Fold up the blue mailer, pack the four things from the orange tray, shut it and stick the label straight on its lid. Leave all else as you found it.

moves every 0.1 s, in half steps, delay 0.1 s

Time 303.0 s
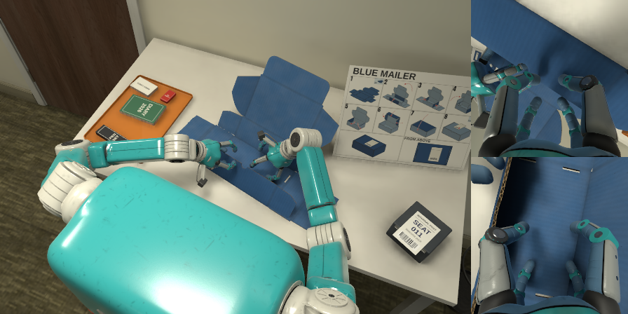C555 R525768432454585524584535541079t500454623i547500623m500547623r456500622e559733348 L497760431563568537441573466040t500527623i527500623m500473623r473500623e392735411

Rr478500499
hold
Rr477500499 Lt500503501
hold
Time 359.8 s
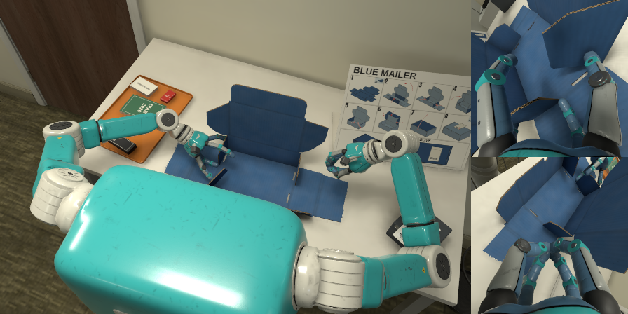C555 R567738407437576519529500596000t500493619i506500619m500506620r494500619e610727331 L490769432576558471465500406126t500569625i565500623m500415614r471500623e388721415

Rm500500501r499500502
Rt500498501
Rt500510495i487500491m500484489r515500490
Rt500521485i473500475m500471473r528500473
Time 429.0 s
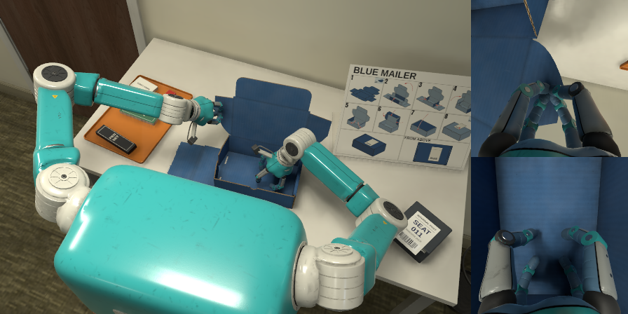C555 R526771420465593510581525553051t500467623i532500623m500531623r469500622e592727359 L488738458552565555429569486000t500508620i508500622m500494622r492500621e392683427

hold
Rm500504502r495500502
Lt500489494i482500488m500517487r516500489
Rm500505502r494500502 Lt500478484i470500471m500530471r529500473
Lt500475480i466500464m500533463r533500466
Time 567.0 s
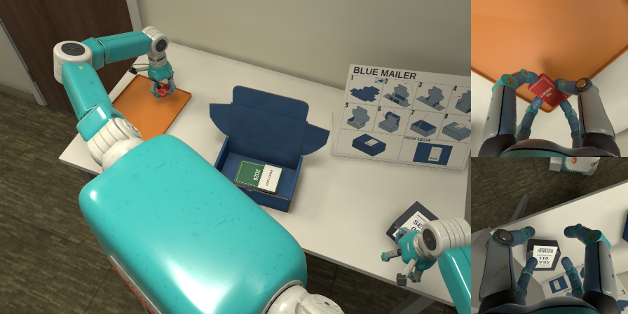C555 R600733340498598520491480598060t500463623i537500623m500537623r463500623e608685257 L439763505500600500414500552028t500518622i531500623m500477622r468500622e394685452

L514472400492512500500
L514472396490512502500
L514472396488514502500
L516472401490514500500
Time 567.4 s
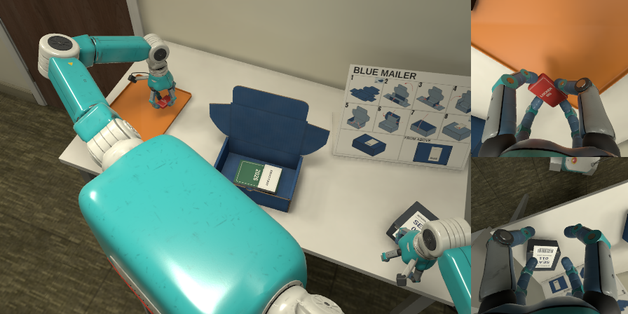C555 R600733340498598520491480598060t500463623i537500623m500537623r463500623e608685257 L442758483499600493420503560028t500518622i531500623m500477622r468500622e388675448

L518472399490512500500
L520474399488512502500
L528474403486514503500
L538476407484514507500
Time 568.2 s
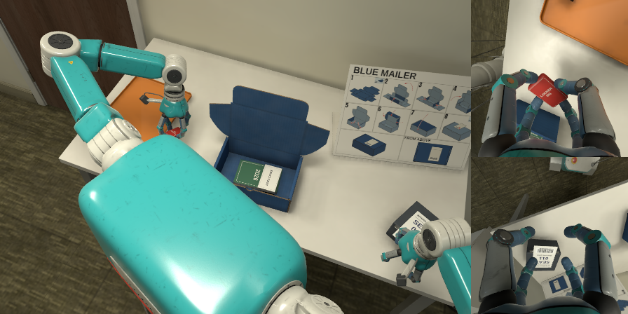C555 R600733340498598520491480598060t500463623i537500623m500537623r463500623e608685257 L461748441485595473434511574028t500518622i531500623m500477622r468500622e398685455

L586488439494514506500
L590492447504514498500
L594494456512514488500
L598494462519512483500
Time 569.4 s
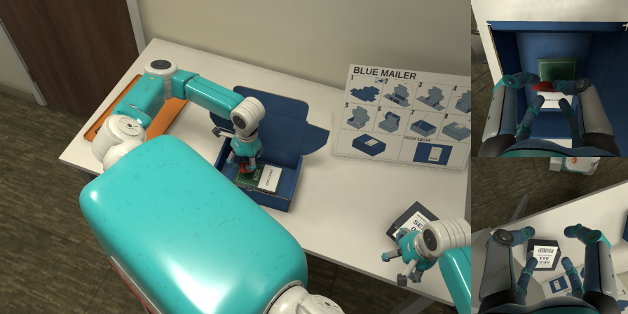C555 R600733340498598520491480598060t500463623i537500623m500537623r463500623e608685257 L510757421499600499454500589000t500506616i513500616m500494614r485500617e449711459

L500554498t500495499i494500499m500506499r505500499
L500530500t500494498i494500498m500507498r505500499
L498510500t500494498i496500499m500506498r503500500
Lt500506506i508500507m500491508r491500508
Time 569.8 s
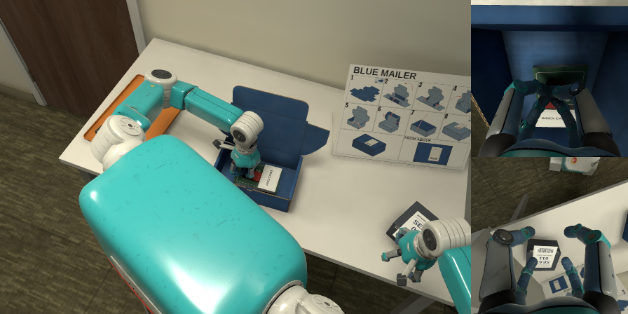C555 R600733340498598520491480598060t500463623i537500623m500537623r463500623e608685257 L510768421500600499454500589000t500505618i509500616m500496615r490500616e448715458

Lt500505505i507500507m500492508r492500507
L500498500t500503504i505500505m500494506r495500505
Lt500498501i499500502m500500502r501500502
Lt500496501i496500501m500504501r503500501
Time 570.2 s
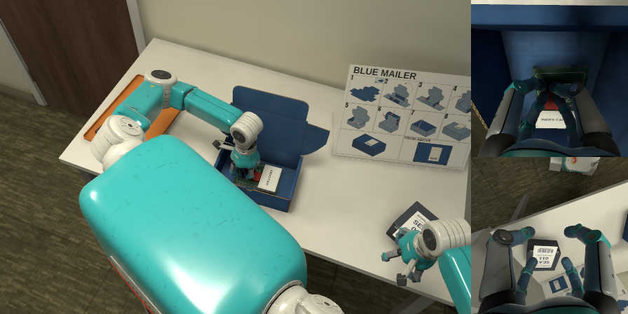C555 R600733340498598520491480598060t500463623i537500623m500537623r463500623e608685257 L510768421500600499454500589006t500509623i516500623m500489623r483500623e448715458

Lt500495500i496500500r504500500
L498478500t500511500i505500500m500491500r496500500
L498438500t500521500i515500500m500481500r487500500
L492408502t500528500i523500500m500473500r478500500
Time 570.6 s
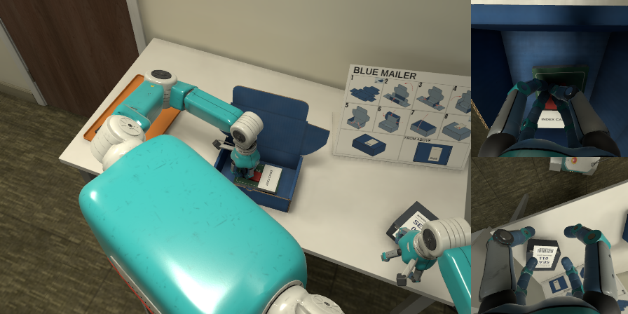C555 R600733340498598520491480598060t500463623i537500623m500537623r463500623e608685257 L510765421500600499454500589008t500511623i515500623m500489623r484500623e448712459

L476406505496502504500t500530500i527500500m500470500r473500500
L451428514488504508500t500525500i525500500m500473500r475500500
L425460523480506511500m500482499
L407486528475506515500t500508499
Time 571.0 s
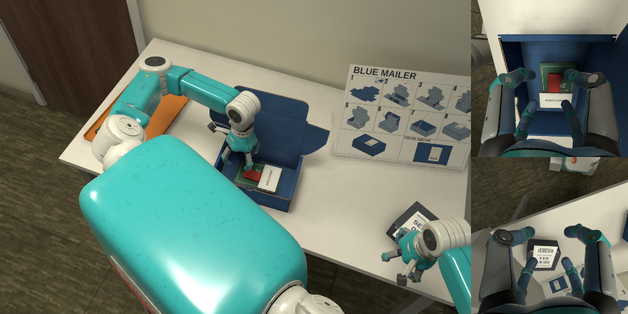C555 R600733340498598520491480598060t500463623i537500623m500537623r463500623e608685257 L503747424497600494455504589074t500544624i543500624m500457624r457500624e439703463

L403496530475506517500
L405498530475508515500
L405500532477508515500
L403502532482506511500
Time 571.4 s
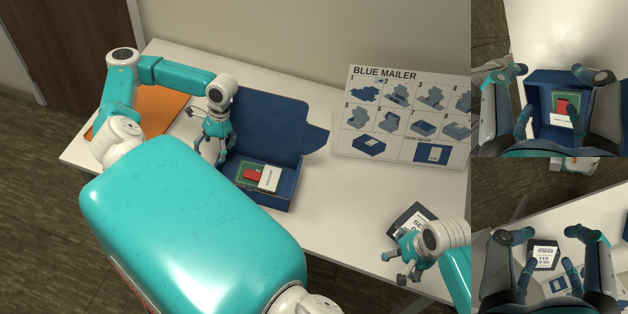C555 R600733340498598520491480598060t500463623i537500623m500537623r463500623e608685257 L482747430485596476459516590085t500549623i549500623m500451623r451500623e418697462

L403502532488506508500
L403504532494508502500
L403508532502508496500
L405510532510506492500
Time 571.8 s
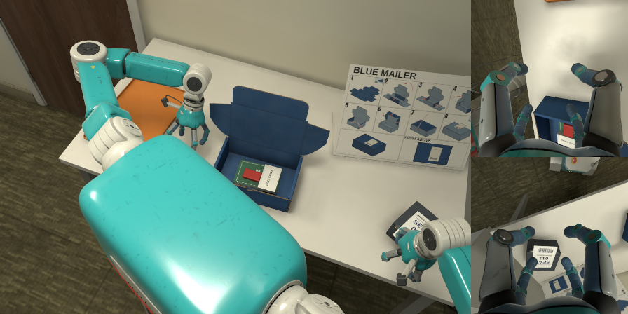C555 R600733340498598520491480598060t500463623i537500623m500537623r463500623e608685257 L458748437481594470464521591085t500549623i549500623m500451623r451500623e397685454

L405510534514506491500
L405510534514506491500
L407510534514506491500
L407512534514508489500
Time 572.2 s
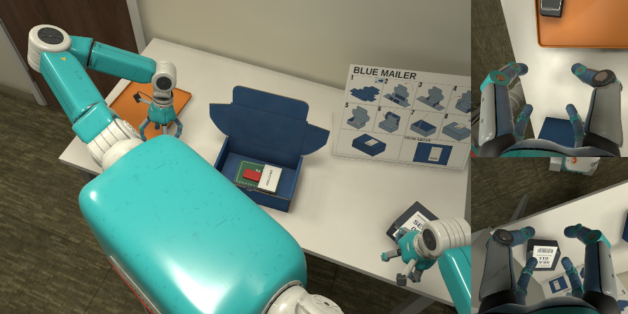C555 R600733340498598520491480598060t500463623i537500623m500537623r463500623e608685257 L437751445486597481469514594085t500549623i549500623m500451623r451500623e386660441

L405512536514508489500
L405510536514506489500
L405510534514506489500
L405512534514506489500
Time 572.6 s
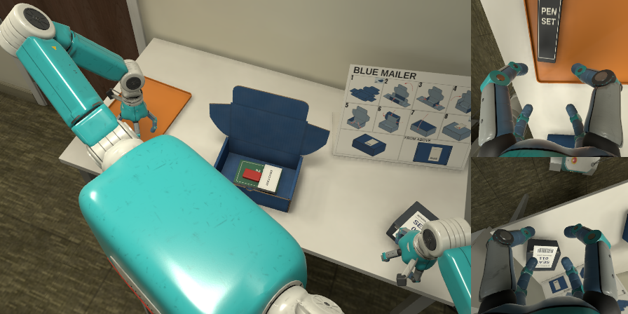C555 R600733340498598520491480598060t500463623i537500623m500537623r463500623e608685257 L417754453494599492475506597085t500549623i549500623m500451623r451500623e387642430

L407512534514508489500
L423508529512506490500
L457502516
hold
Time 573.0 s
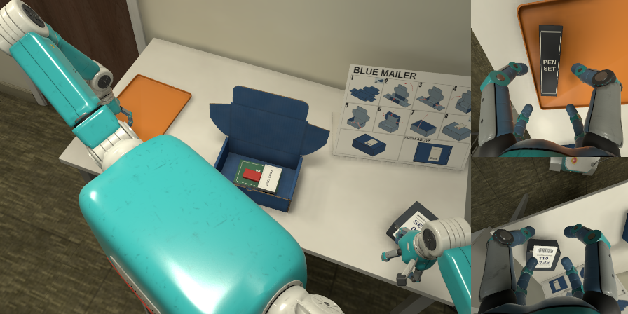C555 R600733340498598520491480598060t500463623i537500623m500537623r463500623e608685257 L401756459500600500479500598085t500549623i549500623m500451623r451500623e386640427

hold
hold
hold
L500498498
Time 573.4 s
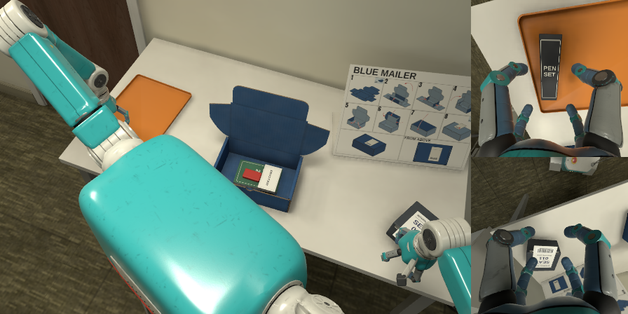C555 R600733340498598520491480598060t500463623i537500623m500537623r463500623e608685257 L402756459500600500479500598085t500549623i549500623m500451623r451500623e386640427

L502500498
hold
hold
hold
L502528498500502500500
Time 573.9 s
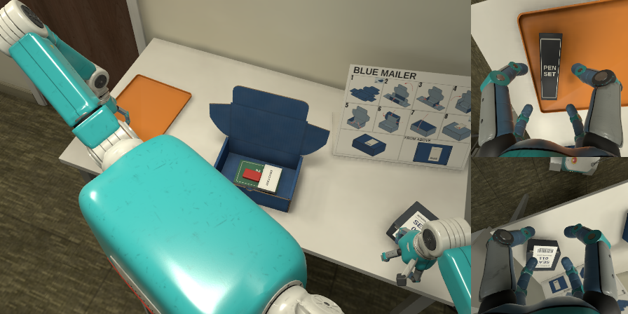C555 R600733340498598520491480598060t500463623i537500623m500537623r463500623e608685257 L402756459500600500479500598085t500549623i549500623m500451623r451500623e386640427

L502560496500504500500
L502568498
L500556500
L502534504
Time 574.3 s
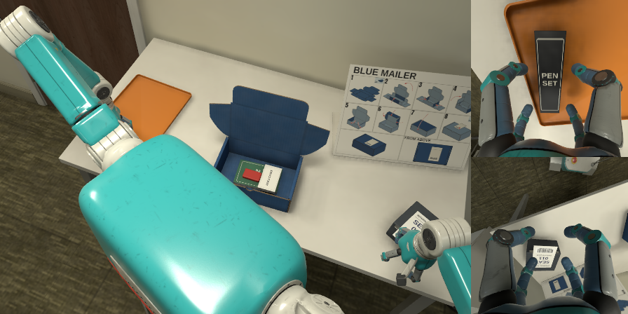C555 R600733340498598520491480598060t500463623i537500623m500537623r463500623e608685257 L402769458500600500481500598085t500549623i549500623m500451623r451500623e385650434

L504518508
L504514510
L504516506
hold
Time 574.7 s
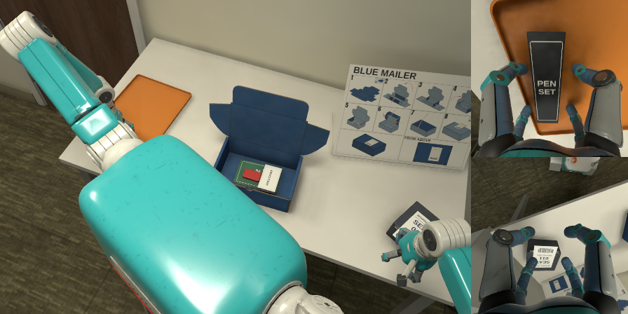C555 R600733339498598520491480597060t500463623i537500623m500537623r463500623e608685257 L403772460499600499481501598087t500549623i549500623m500449621r451500623e384654436

Lm500503503
hold
hold
L502504504t500495501i495500500m500508503r505500500
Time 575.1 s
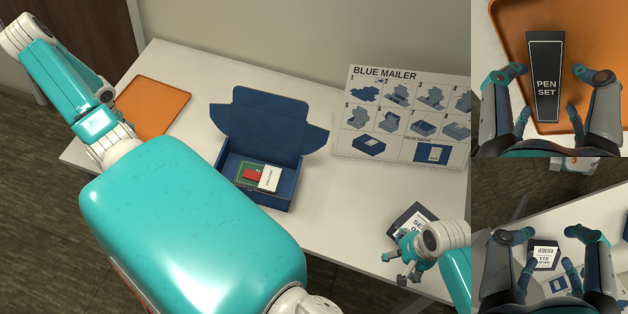C555 R600733339498598520491480598060t500463623i537500623m500537623r463500623e608685257 L403772459499600497482503598086t500549623i549500623m500450621r451500623e384654436

L502500506t500495500m500507502
L502498506
L500500504t500495500i495500500r505500500
Lt500495500i495500500m500505500r505500500
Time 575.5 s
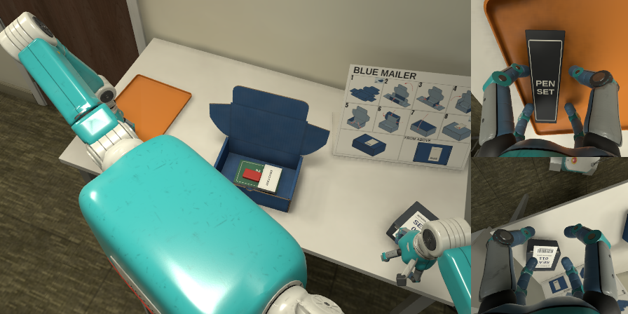C555 R600733340498598520491480598060t500463623i537500623m500537623r463500623e608685257 L403773460500600499481501598075t500544623i544500623m500455623r456500623e384654436

Li495500500m500505500r505500500
Lt500495500i495500500m500505500r505500500
Lt500495500i495500500m500505500r505500500
Lt500495500i495500500m500505500r505500500
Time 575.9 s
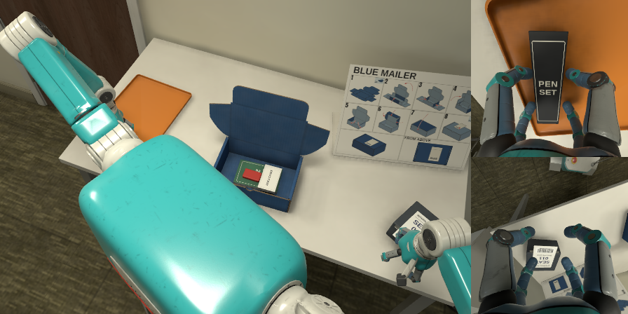C555 R600733340498598520491480598060t500463623i537500623m500537623r463500623e608685257 L403772460500600500481500598064t500538623i539500623m500460623r461500623e384653436

Lt500495500i495500500m500505500r505500500
Lt500499500i494500500m500505500r505500500
Li499500500m500501500r506500500
Lt500495498i493500498m500507498r507500498
Lt500487496i483500494m500517495r516500494
Lt500480494i473500490m500527491r525500490
L498498502t500481493i472500489m500527490r526500489
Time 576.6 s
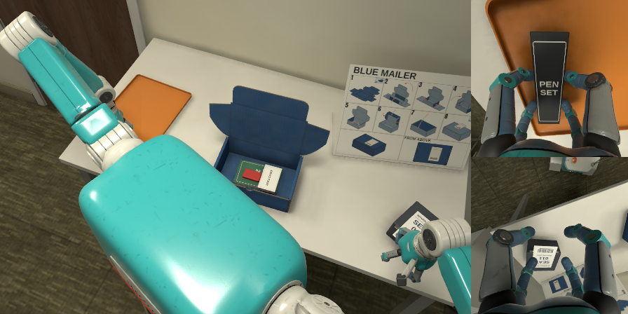C555 R600733340498598520491480598060t500463623i537500623m500537623r463500623e608685257 L403772460500600500481500598055t500533622i534500623m500465623r467500623e384653436

Lt500482494i473500490r525500491
hold
hold
L500486498
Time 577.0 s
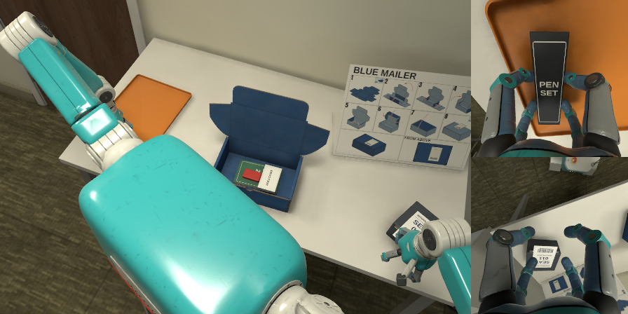C555 R600733340498598520491480598060t500463623i537500623m500537623r463500623e608685257 L403772460500600500481500598054t500533622i534500623m500465622r467500622e384654436

L500474498
L500470500
L500472498
L498472500
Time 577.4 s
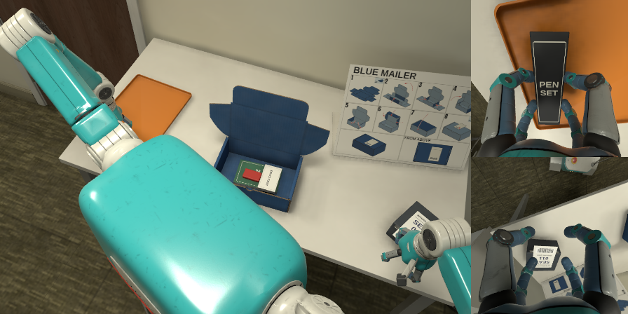C555 R600733340498598520491480598060t500463623i537500623m500537623r463500623e608685257 L403766460500600500481500598054t500533622i534500623m500465622r467500622e385649434

L498474500
L500482500
hold
hold
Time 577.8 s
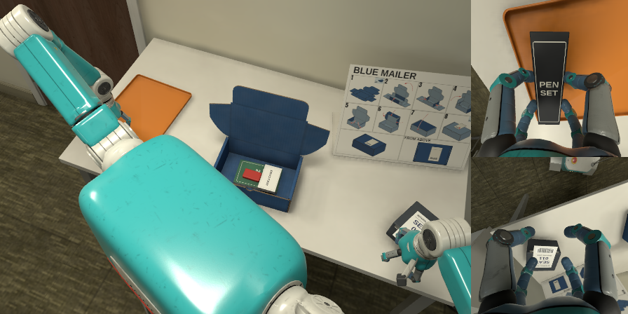C555 R600733340498598520491480598060t500463623i537500623m500537623r463500623e608685257 L403764460500600500481500598054t500533622i534500623m500465622r467500622e385646432

hold
L543486482494498504500
L583476465488494510500
L600470460488494512500
L600472460488494512500
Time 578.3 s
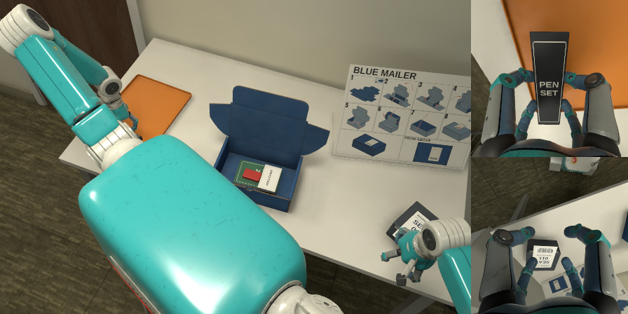C555 R600733340498598520491480598060t500463623i537500623m500537624r463500623e608685257 L415761456495600494478505597054t500533622i534500623m500465622r467500622e386648434

L598472460486492511500
L598472460486492511500
L600472460486494511500
L598472460486494511500
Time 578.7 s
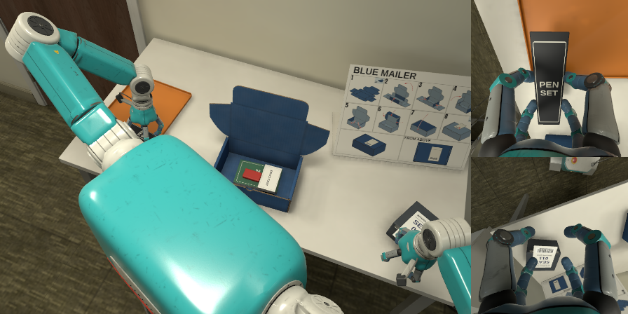C555 R600733340498598520491480598060t500463623i537500623m500537623r463500623e608685257 L436755447488598484472512595054t500533622i534500623m500466622r467500622e386664443

L598472460486492511500e546612562
L600472460488492512500
L602474458490494510500
L600478460494494506500
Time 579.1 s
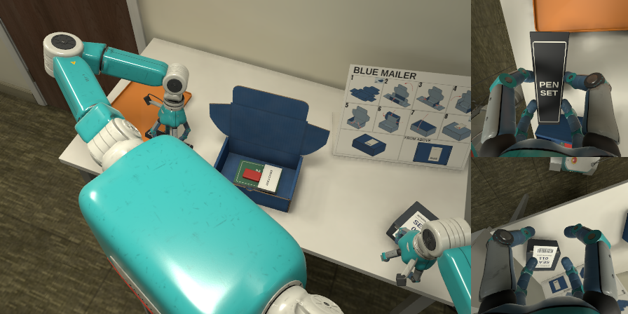C555 R600733340498598520491480598060t500463623i537500623m500537623r463500623e608685257 L458750438481595474466519592054t500533622i534500623m500466622r467500622e400687456

L600484462502492500500
L601488464508492494500
L601492464514492491500
L603494464518492489500
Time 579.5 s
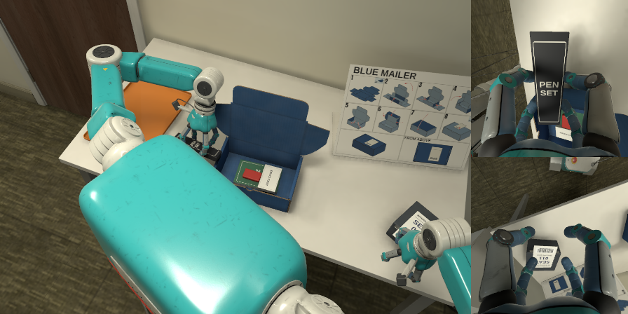C555 R600733340498598520491480598060t500463623i537500623m500537623r463500623e608685257 L483747429484596477460516590054t500533622i534500623m500466622r467500622e422699462

L603496464521494487500
L601498464521494487500
L603496466521492487500
L599500468519492487500
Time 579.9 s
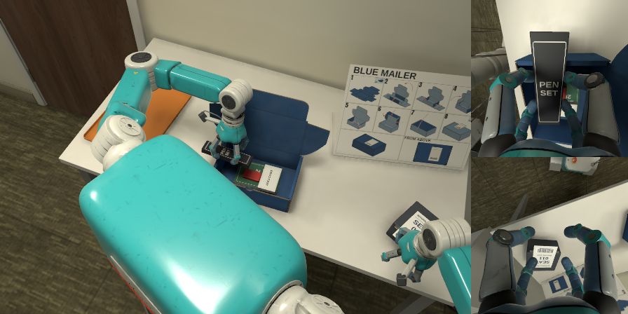C555 R600733340498598520491480598060t500463623i537500623m500537623r463500623e608685257 L506747423494599491457505590054t500533622i534500623m500466622r467500622e447704462

L581520471516494489500t500482494i474501490m501526491r525501491
L557542478512496492500i474501490m501526491r525501491
L530562489506498494500i474501490m501526491r525501491
L510570496i474501490m501526491r525501491
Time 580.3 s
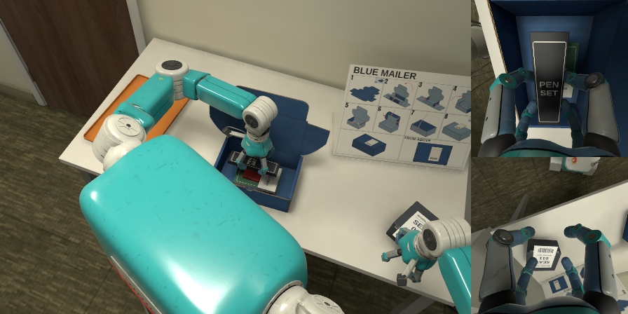C555 R600733340498598520491480598060t500463623i537500623m500537623r463500623e608685257 L519754419499600500454500589054t500533622i534500623m500466623r467500623e460709457

L498558500i474501490m501526491r525501491
L496538500i474501490m501526491r525501491
L498524498i474501490m501526491r525501490
L498518498i474501490m501526491r525501490
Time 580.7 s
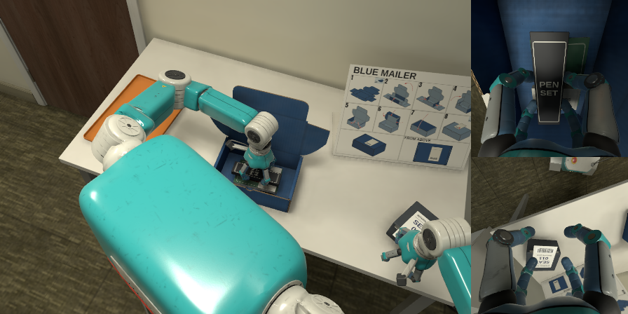C555 R600733340498598520491480598060t500463623i537500623m500537623r463500623e608685257 L519765419500600500454500589054t500533622i534500623m500466623r467500623e458714456

Li474501490m502526491r525501490
Li474501490m502526491r525501490
Li474501490m502526491r525501491
Li474501490m502526491r525501491
L500500500t500486496i480501494m501520494r519501494
Lt500495499i493500499m500507499r507500499
Lt500501500i501500500m500499500r499500500
Lt500502500i502500500m500498500r498500500
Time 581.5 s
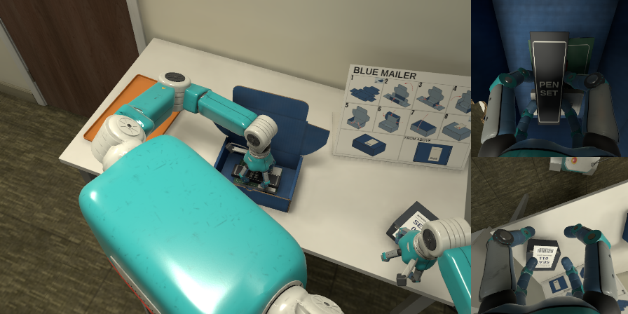C555 R600733340498598520491480598060t500463623i537500623m500537623r463500623e608685257 L519767419500600500454500589058t500535623i536500623m500463623r466500623e458715456

Lt500503500i503500500m500497500r497500500
Lt500504500i503500500m500496500r496500500
Lt500509500i508500500m500492500r490500500
Li508500500m500492500
Lt500505500i505500500m500496500r494500500
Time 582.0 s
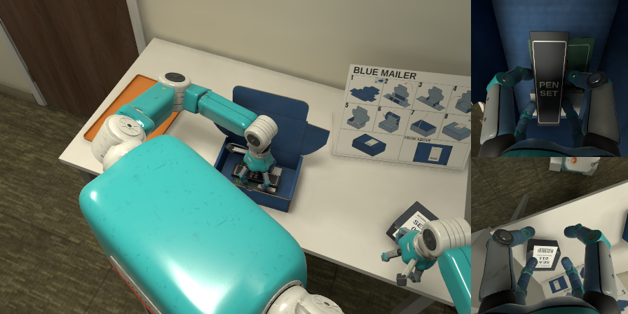C555 R600733340498598520491480598060t500463623i537500623m500537624r463500623e608685257 L519767419500600500454500589072t500543623i542500623m500457623r458500623e458715456

hold
L498492498
L498472498
L500450500
